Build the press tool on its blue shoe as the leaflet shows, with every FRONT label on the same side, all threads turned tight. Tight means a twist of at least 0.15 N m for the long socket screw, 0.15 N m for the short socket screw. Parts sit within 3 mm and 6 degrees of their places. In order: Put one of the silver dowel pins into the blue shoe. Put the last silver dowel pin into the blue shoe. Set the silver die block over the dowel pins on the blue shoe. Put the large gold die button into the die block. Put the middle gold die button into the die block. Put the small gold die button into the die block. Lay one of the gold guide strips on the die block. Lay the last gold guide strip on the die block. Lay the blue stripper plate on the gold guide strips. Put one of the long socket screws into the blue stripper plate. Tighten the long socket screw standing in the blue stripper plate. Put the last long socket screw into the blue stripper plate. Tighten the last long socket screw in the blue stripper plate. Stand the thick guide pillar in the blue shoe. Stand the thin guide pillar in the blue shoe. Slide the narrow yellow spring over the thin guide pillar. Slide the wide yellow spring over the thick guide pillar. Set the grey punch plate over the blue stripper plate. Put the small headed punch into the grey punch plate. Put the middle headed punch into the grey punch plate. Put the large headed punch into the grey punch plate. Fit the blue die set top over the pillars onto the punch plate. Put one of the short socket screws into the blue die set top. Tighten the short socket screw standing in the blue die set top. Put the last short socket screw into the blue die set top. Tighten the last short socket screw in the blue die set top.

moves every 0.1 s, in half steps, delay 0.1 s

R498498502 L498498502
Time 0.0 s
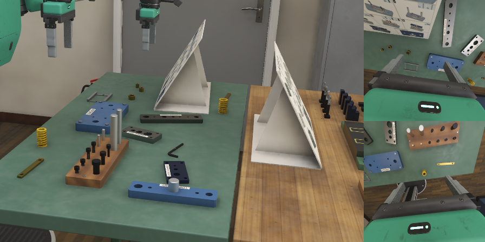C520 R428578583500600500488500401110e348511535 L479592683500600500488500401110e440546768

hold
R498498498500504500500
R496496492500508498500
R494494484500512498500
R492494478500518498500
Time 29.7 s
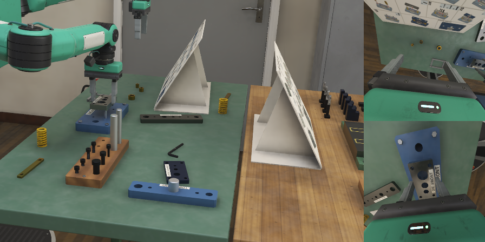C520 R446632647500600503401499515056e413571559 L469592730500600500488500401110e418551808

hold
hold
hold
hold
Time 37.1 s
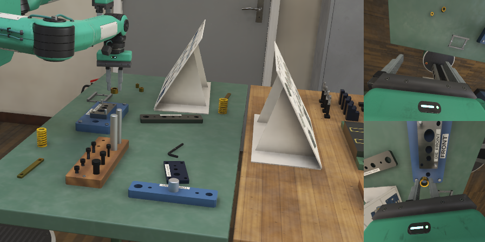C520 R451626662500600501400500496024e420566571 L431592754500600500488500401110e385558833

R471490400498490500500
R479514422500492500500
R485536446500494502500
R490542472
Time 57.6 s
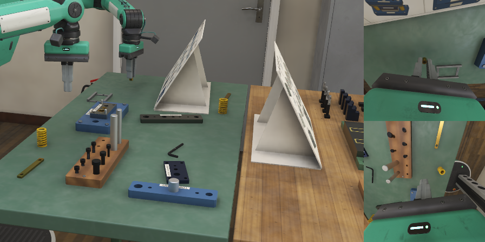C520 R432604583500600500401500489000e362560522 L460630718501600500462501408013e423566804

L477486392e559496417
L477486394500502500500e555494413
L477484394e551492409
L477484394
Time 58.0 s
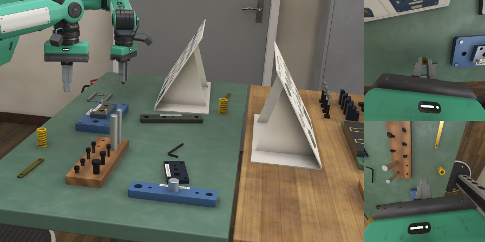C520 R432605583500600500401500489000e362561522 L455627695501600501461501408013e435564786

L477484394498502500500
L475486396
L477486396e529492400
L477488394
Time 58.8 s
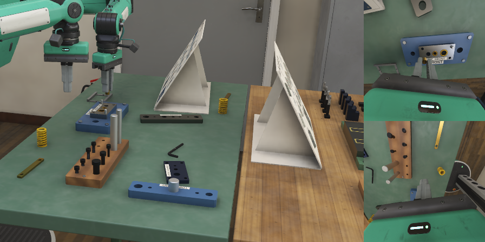C520 R432604582500600500401500489000e363561522 L447628655500600500460500408013e445565748

L496532494
L498518502
hold
hold
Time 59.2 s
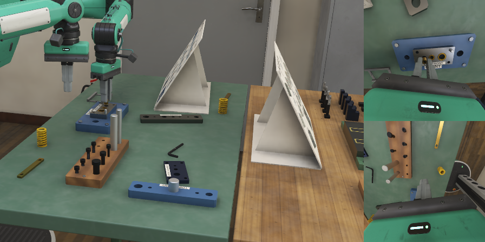C520 R432604583500600500401500489000e363561522 L447632654500600500460500408013e445568747

hold
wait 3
L498498504
L498498506
hold
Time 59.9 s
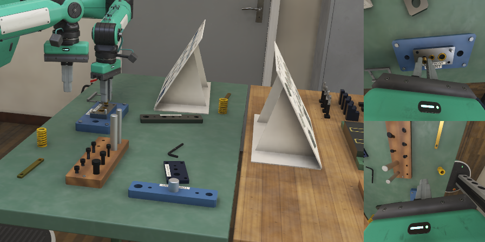C520 R432604583500600500401500489000e363561522 L447632654500600500460500408013e445568748

hold
hold
L498506502500502500500
L500514502
L500518502
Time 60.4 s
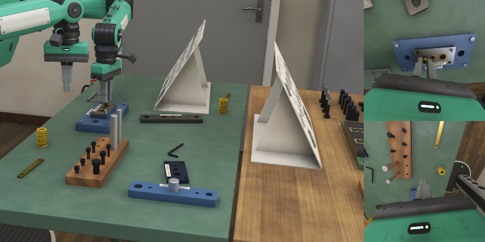C520 R432604583500600500401500489000e363561522 L447634654500600500459500409013e445569748

L500516502
L498512504
hold
hold
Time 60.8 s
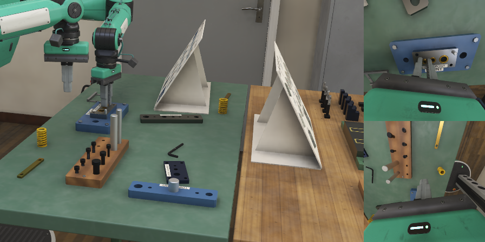C520 R432604583500600500401500489000e363561522 L447636654500600500459500409013e445570748

L498498504500500500510
L498498504500500500509
hold
hold
hold
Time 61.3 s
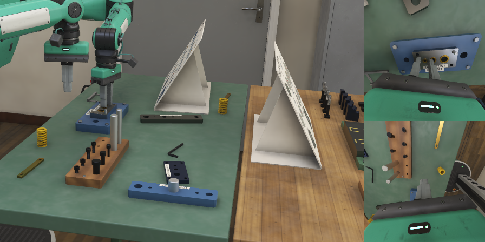C520 R432604583500600500401500489000e363561522 L447636654500600500459500409022e445571748

L498490502
L498484502500500500478
hold
hold
L500498502
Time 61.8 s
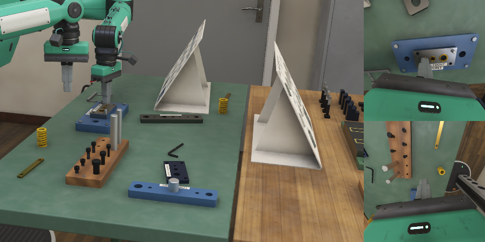C520 R432604583500600500401500489000e363561522 L447634654500600500459500409000e445570748

hold
L498502502e500498496
L498508502e500500496
L498510502
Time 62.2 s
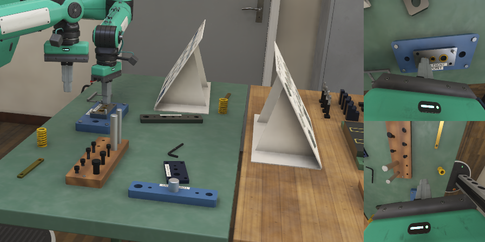C520 R432604583500600500401500489000e362560522 L447635654500600500459500409000e445569748

L498510502
hold
hold
hold
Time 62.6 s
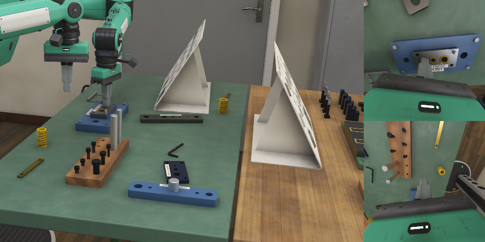C520 R432604583500600500401500489000e362560522 L447636654500600500459500409000e445570748

hold
R492506492500504500529 L498482502
R486518478500508500500 L498462506
R476534460500512500500 L498438526
R469544446500516500500 L497428550
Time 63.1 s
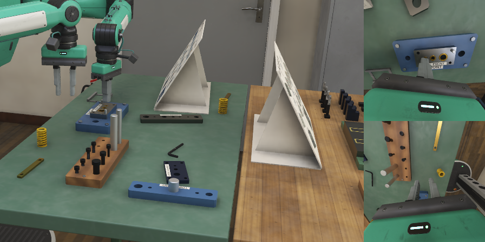C520 R429609578500600500400500494029e357562520 L447630656500600500459500409000e445566750

R465552438500520500500 L499434576e489460574
R463556434500520500500 L499450594
R463558434500520500500 L501458604
R463556434500520500500 L501458606
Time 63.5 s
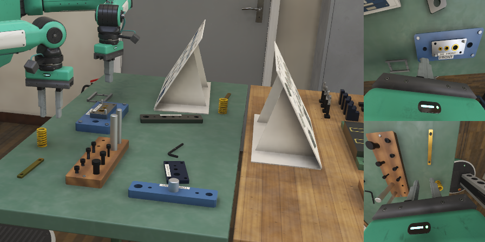C520 R422621564500600501400500509029e341566517 L447618674501600499459500409000e442560768

R463556434500520500500 L499460604
R465556438500520500500 L499460604
R474556454498514500500 L499460604e455482592
R484552474498508500500 L499460604e449480589
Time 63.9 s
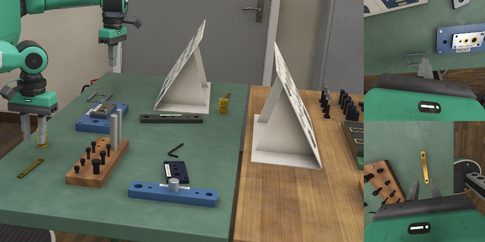C520 R415633551500600501402499522029e329567517 L448609696501600499459500409000e433557789

R494542490 L501460606
R498528498500502498500 L501460604
R498512502 L501458602
L499464600
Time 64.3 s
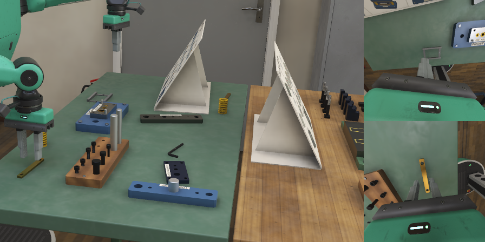C520 R414640549500600500403500524029e328568517 L448601717501600499459500409000e420555807

R498498502 L497488586
L499512566
L500526538
L500528516e492504506
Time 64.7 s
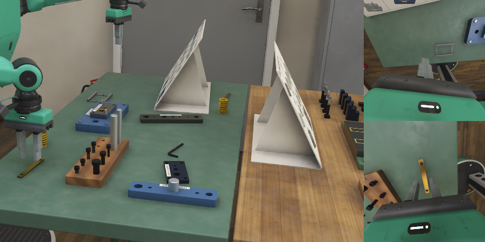C520 R414640549500600500403500524029e329568517 L448602732500600500459500409000e410557817

L498516502
L498504500
R498498502
hold
hold
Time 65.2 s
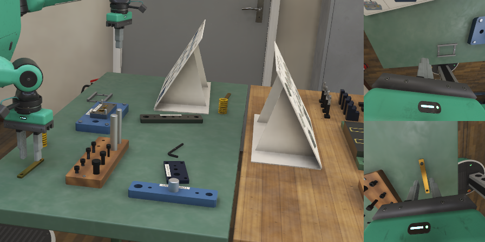C520 R414640549500600500403500524029e329568517 L448604732500600500459500409000e410557817

hold
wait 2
R498514502
R496528502
R496532502
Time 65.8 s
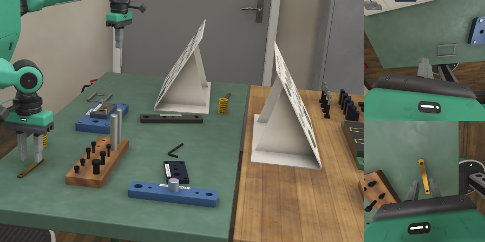C520 R414643549500600500403500524029e329568517 L448604732500600500459500409000e410557817

R498524502
R496514502
hold
hold
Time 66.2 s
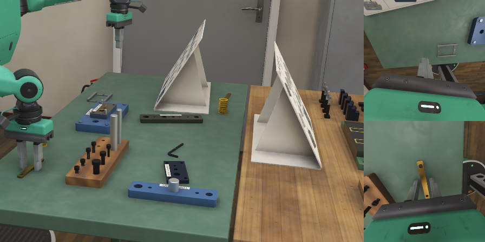C520 R414647549500600500403500524029e330568517 L448604732500600500459500409000e410557817

R500498502500500500471
hold
hold
hold
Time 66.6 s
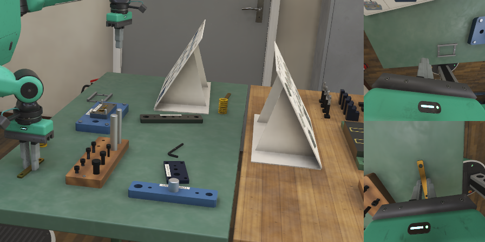C520 R414647549500600500403500524013e330569517 L448604732500600500459500409000e410557817

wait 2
R498478502
R500458506
R508444528500498500500
R517440552
